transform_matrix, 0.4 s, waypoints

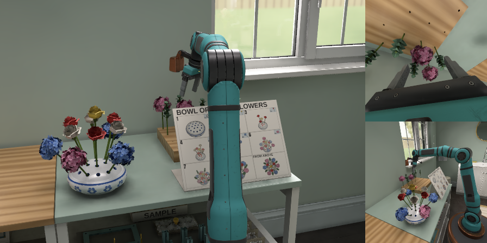R 817 98 1018, 17 25 -95, -82 57 0, 88. Base. Camera -901 122 1423, 95 0 -30, 0 -100 -1
matrix: -0.542 -0.822 0.174 0.817 -0.784 0.569 0.247 0.098 -0.303 -0.003 -0.953 1.018; gripper: 0.088
base: 0.000 0.000 0.000

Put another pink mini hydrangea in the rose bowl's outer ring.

matrix: -0.530 -0.832 0.164 0.836 -0.794 0.555 0.248 0.093 -0.297 0.001 -0.955 0.998
